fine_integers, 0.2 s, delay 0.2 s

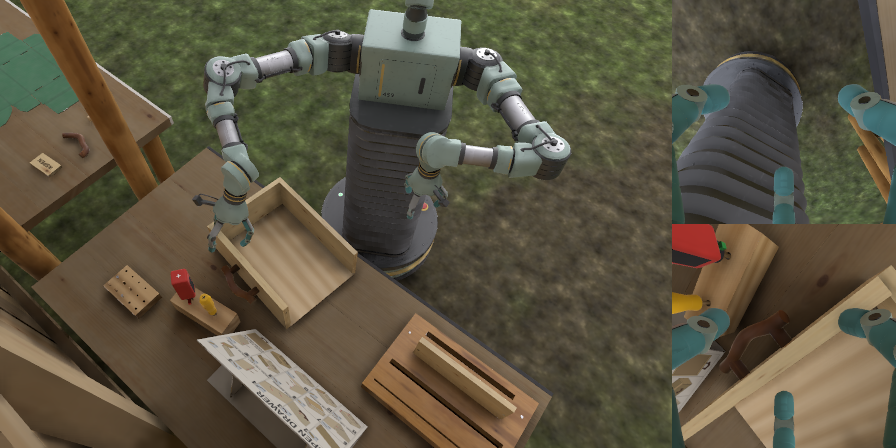R 611 -442 959, 34 -24 -91, -85 33 -41, 90, tips 0 -53 147, 46 27 147, -46 26 147. L 398 91 964, 1 -1 -100, 92 -40 1, 90, tips 0 53 147, 46 -27 146, -46 -26 147. Base. Camera 1222 -48 2141, -51 -7 -86, -16 99 2
61099,-44205,95885,-16344,24304,-5964,8985,0,-5302,14680,4571,2661,14679,-4575,2648,14676,39755,9143,96356,26151,17187,123,8963,0,5282,14655,4575,-2655,14647,-4561,-2643,14660,0,0,0

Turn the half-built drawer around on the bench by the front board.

59140,-44754,95026,-13255,27837,-1694,9038,0,-5324,14680,4600,2684,14679,-4551,2691,14677,39747,9156,96358,26156,17193,101,8989,0,5277,14659,4527,-2607,14704,-4538,-2663,14632,-9,13,3
